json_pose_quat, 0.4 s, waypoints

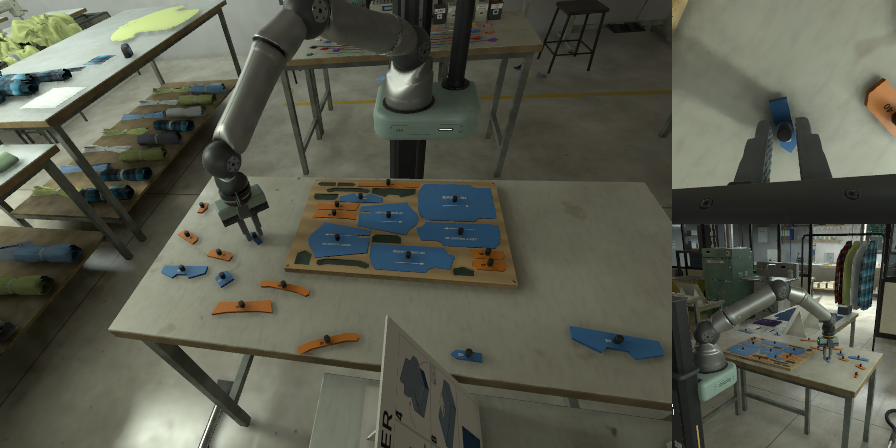R 578 -363 21, 0 0 -100, 64 -76 0, 19. Base. Camera 1103 19 616, -68 -21 -71, -18 98 -12
{"arm": {"position": [0.578, -0.363, 0.021], "rotation": [0.001, 0.939, 0.343, 0.000], "gripper": 0.019}, "base": [0.000, 0.000, 0.000]}

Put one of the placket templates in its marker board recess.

{"arm": {"position": [0.578, -0.363, 0.028], "rotation": [0.001, 0.941, 0.339, 0.000], "gripper": 0.000}}
